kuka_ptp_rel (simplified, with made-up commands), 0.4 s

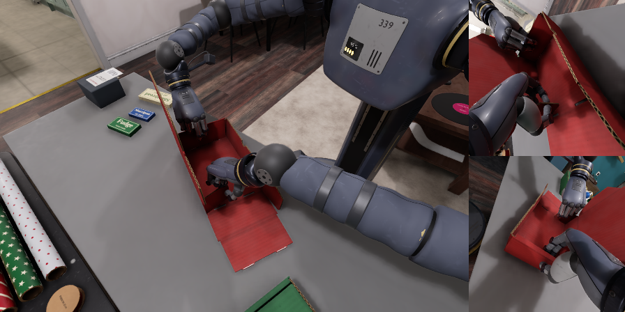R joints 64 53 -69 99 102 -63 -49, 513 -168 52, 0 4 -100, 8 100 4, 5, tips 16 36 121, 22 56 123, 5 57 122, -10 43 56, -22 42 51. L joints 71 39 -87 105 69 -42 -24, 539 36 30, 35 -1 -94, -7 100 -4, 0, tips 16 -34 108, 20 -49 107, 6 -48 65, -10 -43 56, -22 -41 51. Torso joints 592. Base. Camera 644 337 526, -28 -59 -75, -88 47 -5

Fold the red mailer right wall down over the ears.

R: PTP_REL {A1 0.99, A2 -0.43, A3 -0.81, A4 0.57, A5 -2.08, A6 -0.87, A7 1.87}
R: GRIP(0.0)
R: SET_thumb({thumb_x -0.9, thumb_y -0.1, thumb_z 0.8})
R: SET_middle({middle_x 0.1, middle_y -1.0, middle_z -0.2})
L: PTP_REL {A1 2.69, A2 0.45, A3 1.54, A4 1.98, A5 1.91, A6 -3.04, A7 1.35}
L: GRIP(14.7)
L: SET_thumb({thumb_x 0.2, thumb_y 10.2, thumb_z -1.0})
L: SET_index({index_x -2.3, index_y -15.4, index_z 0.4})
L: SET_middle({middle_x 0.0, middle_y 1.4, middle_z 2.0})
L: SET_ring({ring_x 0.7, ring_y 2.3, ring_z 2.9})
L: SET_little({little_x -0.4, little_y 0.5, little_z 2.5})
